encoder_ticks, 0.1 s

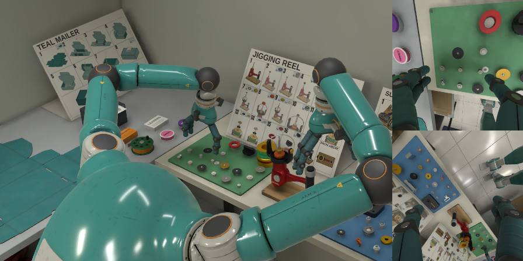R joints 133 67 -69 99 113 -106 -89, 482 -156 254, 1 0 -100, -90 43 0, 126, tips 0 -75 146, 12 74 147, -12 74 147. L joints 111 86 -82 101 -88 91 -44, 516 377 62, -2 20 -98, 10 -98 -20, 104, tips 0 61 146, 12 -60 147, -12 -60 147. Torso joints 356. Base. Camera -537 -1011 1153, 51 69 -52, 77 -63 -8
3558,2813,1265,3172,3336,842,1040,126,0,-75,146,12,74,147,-12,74,147,3311,3032,1117,3201,1043,3079,1545,104,0,61,146,12,-60,147,-12,-60,147,356,0,0,2048

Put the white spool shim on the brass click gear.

3558,2813,1265,3172,3336,841,1040,126,0,-75,146,12,74,147,-12,74,147,3299,3028,1115,3201,1036,3066,1549,104,0,60,146,12,-60,147,-12,-59,147,356,0,0,2048
